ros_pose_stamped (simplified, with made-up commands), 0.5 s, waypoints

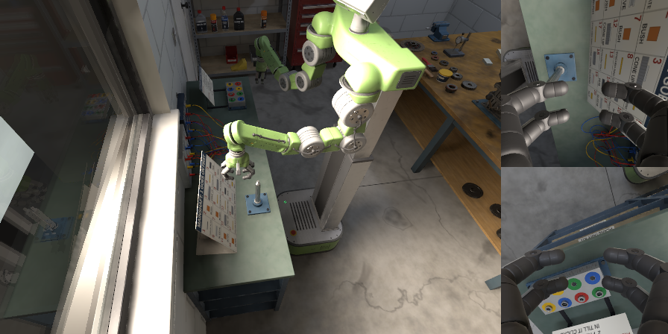R 258 -639 200, 0 1 -100, 36 93 0, 40, tips 18 -28 130, 18 28 131, -18 28 131, -18 -27 131. L 507 220 328, 2 0 -100, 100 -9 2, 34, tips 18 25 130, 18 -25 130, -18 -25 131, -18 26 130. Base. Camera 549 914 1250, -8 -62 -78, -99 14 -1
right_pose: {position: {x: 0.2581, y: -0.6389, z: 0.2001}, orientation: {x: -0.181, y: -0.984, z: -0.003, w: 0.001}}
right_gripper: {position: 0.0397}
right_thumb: {thumb_x: 0.0182, thumb_y: -0.0277, thumb_z: 0.1305}
right_index: {index_x: 0.0184, index_y: 0.0280, index_z: 0.1306}
right_middle: {middle_x: -0.0184, middle_y: 0.0278, middle_z: 0.1307}
right_ring: {ring_x: -0.0184, ring_y: -0.0275, ring_z: 0.1306}
left_pose: {position: {x: 0.5068, y: 0.2197, z: 0.3281}, orientation: {x: 0.738, y: 0.675, z: 0.007, w: 0.005}}
left_gripper: {position: 0.0342}
left_thumb: {thumb_x: 0.0184, thumb_y: 0.0251, thumb_z: 0.1303}
left_index: {index_x: 0.0184, index_y: -0.0251, index_z: 0.1303}
left_middle: {middle_x: -0.0184, middle_y: -0.0253, middle_z: 0.1306}
left_ring: {ring_x: -0.0184, ring_y: 0.0256, ring_z: 0.1302}
base: {forward: 0.0000, left: 0.0000, turn_left: 0.000}

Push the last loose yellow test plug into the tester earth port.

right_pose: {position: {x: 0.2588, y: -0.6387, z: 0.2001}, orientation: {x: -0.181, y: -0.984, z: -0.002, w: 0.001}}
right_index: {index_x: 0.0184, index_y: 0.0277, index_z: 0.1305}
right_middle: {middle_x: -0.0184, middle_y: 0.0275, middle_z: 0.1306}
right_ring: {ring_x: -0.0184, ring_y: -0.0276, ring_z: 0.1305}
left_pose: {position: {x: 0.4942, y: 0.2216, z: 0.3266}, orientation: {x: 0.738, y: 0.675, z: 0.002, w: 0.000}}
left_gripper: {position: 0.0344}
left_index: {index_x: 0.0184, index_y: -0.0249, index_z: 0.1303}
left_middle: {middle_x: -0.0184, middle_y: -0.0247, middle_z: 0.1307}
left_ring: {ring_x: -0.0184, ring_y: 0.0260, ring_z: 0.1303}
base: {forward: 0.0001, left: 0.0000, turn_left: 0.000}
